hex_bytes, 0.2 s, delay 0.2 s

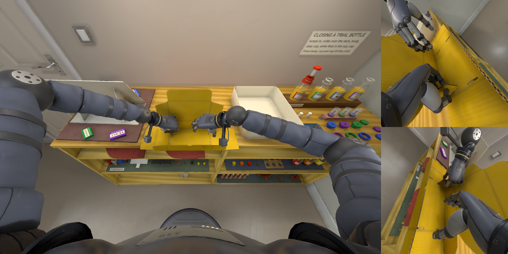R 70 530 386, 5 97 23, -94 -3 34, 85, tips 15 -2 125, 21 97 126, 4 98 125, -12 98 122, -28 98 106. L -100 589 437, -2 95 31, -100 1 -8, 0, tips 20 -33 108, 20 -47 104, 7 -45 63, -10 -43 56, -22 -41 51. Base. Head 0 52. Camera 1461, 0 78 62, 100 0 0

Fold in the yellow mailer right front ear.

88F5EB7CD84C8A6B3371380C8DB7F08007B17FD8007E07F3800800800800800800800800800800800800FFF800800800800800800800800800800800800800800800800800800800800
